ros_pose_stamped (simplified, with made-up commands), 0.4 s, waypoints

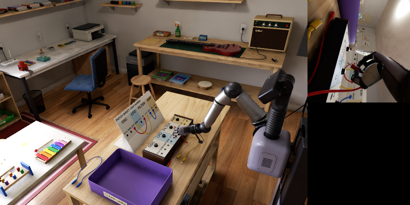R 577 -72 109, 78 -22 -58, 50 79 36, 1, tips 15 29 90, 17 47 91, 5 38 53, -9 36 47. Base. Camera 143 1022 1068, 40 -76 -52, -90 -44 -4
pose: {position: {x: 0.5769, y: -0.0719, z: 0.1090}, orientation: {x: 0.323, y: 0.829, z: 0.042, w: 0.455}}
gripper: {position: 0.0011}
thumb: {thumb_x: 0.0151, thumb_y: 0.0286, thumb_z: 0.0897}
index: {index_x: 0.0165, index_y: 0.0470, index_z: 0.0913}
middle: {middle_x: 0.0053, middle_y: 0.0376, middle_z: 0.0528}
ring: {ring_x: -0.0087, ring_y: 0.0364, ring_z: 0.0472}
base: {forward: 0.0000, left: 0.0000, turn_left: 0.000}

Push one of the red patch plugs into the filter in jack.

pose: {position: {x: 0.5921, y: -0.1130, z: 0.1180}, orientation: {x: 0.202, y: 0.814, z: -0.004, w: 0.544}}
gripper: {position: 0.0003}
thumb: {thumb_x: 0.0172, thumb_y: 0.0406, thumb_z: 0.0838}
index: {index_x: 0.0176, index_y: 0.0361, index_z: 0.0851}
middle: {middle_x: 0.0053, middle_y: 0.0377, middle_z: 0.0529}
